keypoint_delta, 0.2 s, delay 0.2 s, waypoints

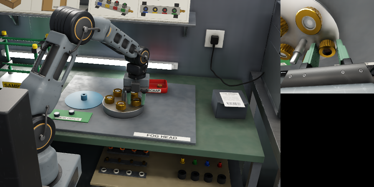R 0 633 1151, 1 100 0, 100 -1 -7, 43. Base. Camera 698, 1 47 88, 100 -3 0

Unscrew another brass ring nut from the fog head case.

R500500499521500515479500486 B500500500
